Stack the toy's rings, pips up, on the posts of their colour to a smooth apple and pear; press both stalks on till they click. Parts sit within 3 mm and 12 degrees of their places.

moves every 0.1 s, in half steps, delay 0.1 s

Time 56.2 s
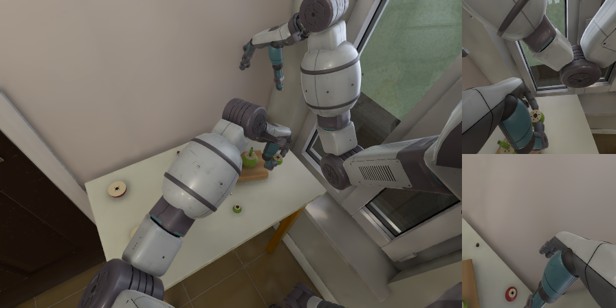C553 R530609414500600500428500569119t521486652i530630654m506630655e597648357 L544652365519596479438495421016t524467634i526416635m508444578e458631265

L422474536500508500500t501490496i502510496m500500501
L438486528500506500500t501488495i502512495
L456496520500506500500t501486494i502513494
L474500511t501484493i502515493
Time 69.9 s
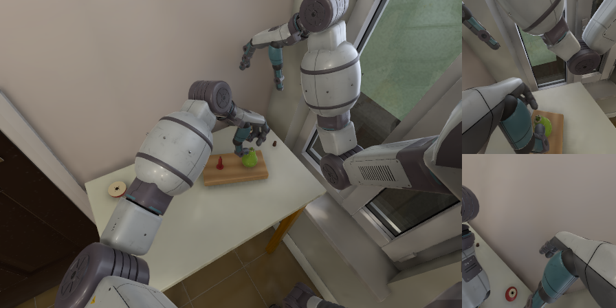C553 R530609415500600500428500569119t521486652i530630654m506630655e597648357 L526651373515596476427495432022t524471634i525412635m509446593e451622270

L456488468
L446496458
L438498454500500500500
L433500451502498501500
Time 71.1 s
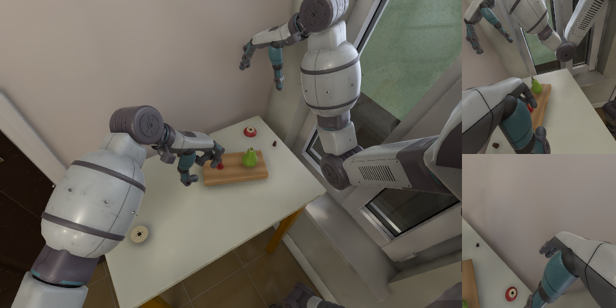C553 R530609414500600500428500569119t521486652i530630654m506630655e597648357 L488646344516597480429498430030t524477634i524407636m509446593e433617232

L434506449500498500500
L431514450
L432526448500500500500
L432538448
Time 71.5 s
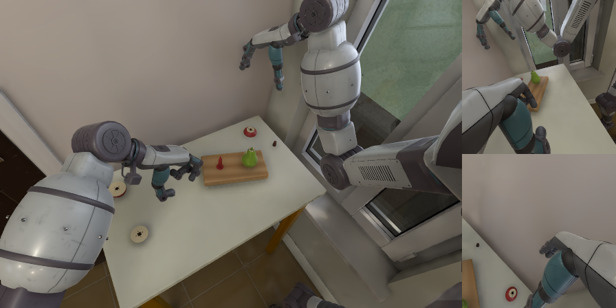C553 R530609414500600500428500569119t521486652i530630654m506630655e597648357 L475647334517597481430498429030t524477634i524407636m509446593e430614217

L432550448500498500500
L432560448500498500500
L434564449502498501500
L440564455
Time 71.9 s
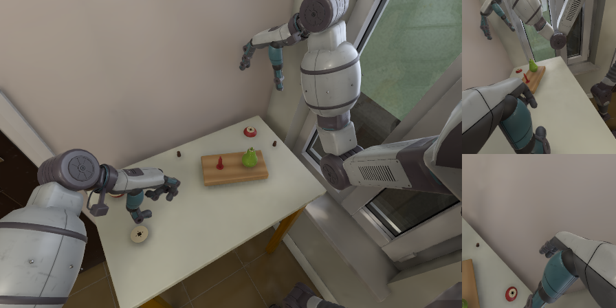C553 R530609414500600500428500569119t521486652i530630654m506630655e597648357 L458658321517597482430499428030t524477634i524407636m509446593e430613204

L446558460500500500500e503494465
L458544469500500500500
L471530478
L484518487
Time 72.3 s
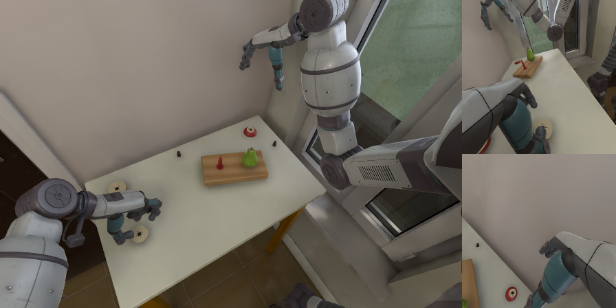C553 R530609414500600500428500569119t521486652i530630654m506630655e597648357 L447670313518597483431500428030t524477634i524407636m509446593e431612196

L492508494
hold
hold
hold
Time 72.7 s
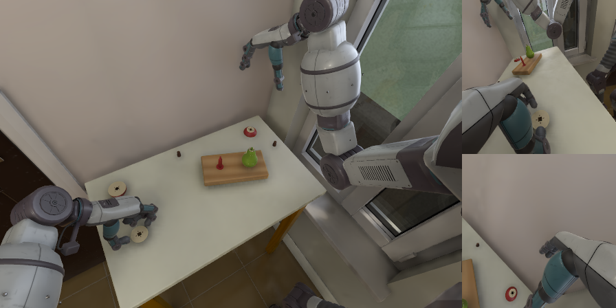C553 R530609414500600500428500569119t521486652i530630654m506630655e597648357 L444673311518597483431500428030t524477634i524407636m509446593e431612194

hold
L502502501
L502506501
L503510499
L501512498
L500512500
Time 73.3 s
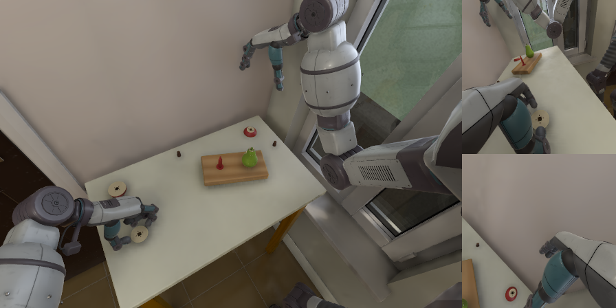C553 R530609414500600500428500569119t521486652i530630654m506630655e597648357 L445674311517597483431500428030t524477634i524407636m509446593e432613194

L500508500
hold
Lt500498499i500502499
Lt500495499i501505499
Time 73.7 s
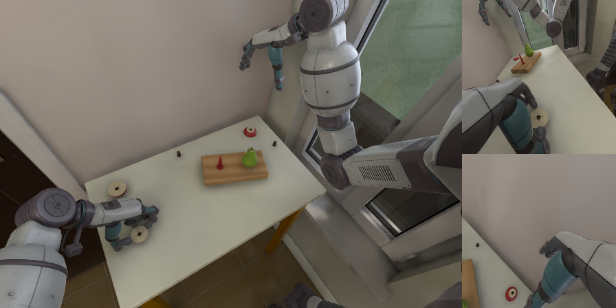C553 R530609414500600500428500569119t521486652i530630654m506630655e597648357 L445676311517597483431500428030t524477634i524407636m509446593e432613195

Lt500492499i501508499
Lt500492500i501505500
Lt500497500i501505500
L500502500t500501499i500502499
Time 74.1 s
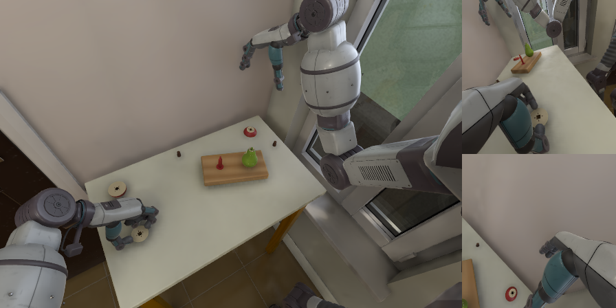C553 R530609414500600500428500569119t521486652i530630654m506630655e597648357 L445675311517597483431500428022t524471634i525412636m509446593e432613194

Lt500499498i500504498m500500497
Lt500497498i500505498m500501496
Lt501494498i501506498
Lm500500496
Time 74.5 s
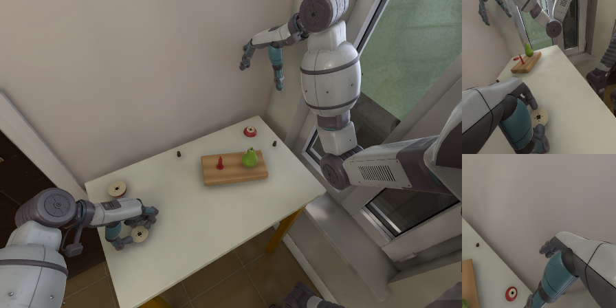C553 R530609414500600500428500569119t521486652i530630654m506630655e597648357 L445676311517597483431500428022t524472633i525413635m509446589e432613194

Lt500496499i501505499m500500496
Lt500497499i501504499m500500496
Lm500500496
hold
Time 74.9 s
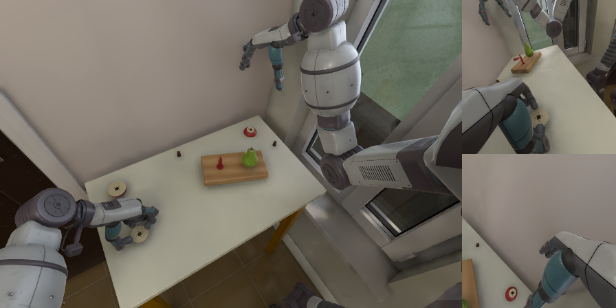C553 R530609414500600500428500569119t521486652i530630654m506630655e597648357 L445676311517597483431500428022t525472633i525413635m509446585e432613194

L500500500i500504499m500499498
hold
L500498500
L500496500
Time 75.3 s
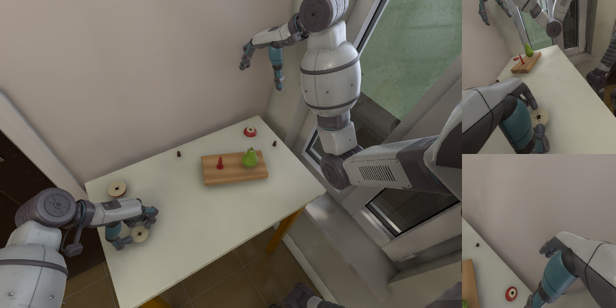C553 R530609414500600500428500569119t521486652i530630654m506630655e597648357 L445676311517597483431500428023t525472633i525413635m509445582e432613195

L500496500
L502494501
L504486505
L510478512500498500500
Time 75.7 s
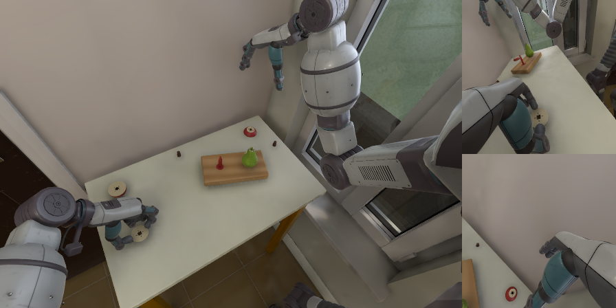C553 R530609414500600500428500569119t521486652i530630654m506630655e597648357 L445674311517597483431500428022t525472633i525412635m509445582e432613194

L523466526500496500500
L535454537500494500500
L546446549500492500500
L557444560501490498500
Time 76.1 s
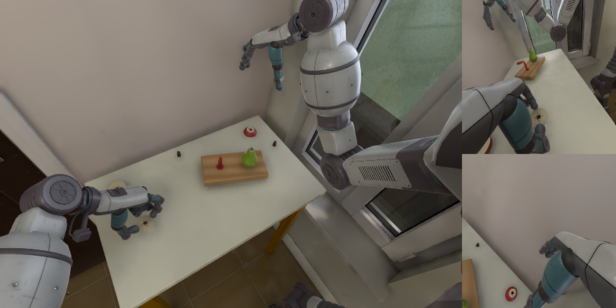C553 R530609414500600500428500569119t521486652i530630654m506630655e597648357 L451666317518597483433499425022t525472633i525412635m509445582e431613197

L561446564501490498500
L561450564502490501500
L563462565502488501500e499506554
L563472565500488500500
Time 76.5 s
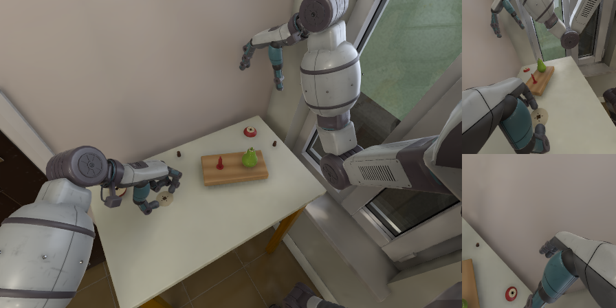C553 R530609414500600500428500569119t521486652i530630654m506630655e597648357 L462656329519597485438500421022t525472633i525412635m509445582e431615208

L563482565501490498500t499497499
L563492565501490498500i501505498m500499499
L563498565502490501500t499496499m500499498
L563498565502488501500m500499497
